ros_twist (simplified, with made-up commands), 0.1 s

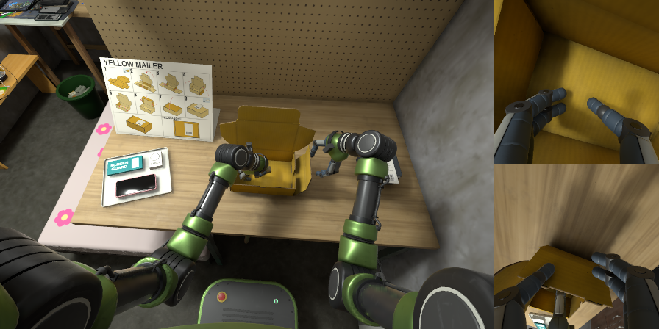R 546 -206 116, 2 27 -96, -90 -42 -14, 53, tips 0 -40 146, 12 30 147, -12 30 147. L 539 9 22, 21 1 -98, 23 -97 4, 29, tips 0 24 146, 12 -23 147, -12 -22 146. Base. Camera 95 5 829, 52 4 -86, 7 -100 0

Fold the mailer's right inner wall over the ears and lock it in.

right_twist: {linear: {x: -0.051, y: -0.087, z: -0.058}, angular: {x: 0.21, y: -0.63, z: 1.04}}
right_gripper: {position: 0.046}
right_thumb: {thumb_x: 0.000, thumb_y: 0.024, thumb_z: 0.000}
right_index: {index_x: 0.000, index_y: 0.000, index_z: 0.000}
right_middle: {middle_x: 0.000, middle_y: 0.000, middle_z: 0.000}
left_twist: {linear: {x: 0.000, y: 0.000, z: 0.000}, angular: {x: 0.03, y: 0.02, z: 0.01}}
left_gripper: {position: 0.038}
left_thumb: {thumb_x: 0.000, thumb_y: 0.000, thumb_z: 0.000}
left_index: {index_x: 0.000, index_y: 0.000, index_z: 0.000}
left_middle: {middle_x: 0.000, middle_y: 0.000, middle_z: 0.000}
cmd_vel: {linear: {x: 0.000, y: 0.000}, angular: {z: 0.00}}
